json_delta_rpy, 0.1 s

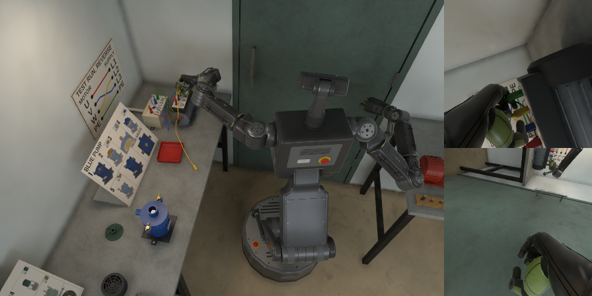R 361 -423 965, 82 -31 -48, 35 94 0, 8, tips 17 31 106, 18 64 108, 7 43 74, -10 41 66, -22 39 59. L 519 581 975, -56 74 -38, -80 -60 -1, 12, tips 18 -28 107, 17 -67 108, 7 -43 76, -10 -40 63, -22 -39 57. Base. Camera -823 371 2220, 61 -1 -80, -5 -100 -3

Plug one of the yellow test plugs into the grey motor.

{"left": {"ring": {"ring_x": 0.0, "ring_y": 0.1, "ring_z": 1.6}, "little": {"little_x": 0.9, "little_y": 0.2, "little_z": 1.4}}}
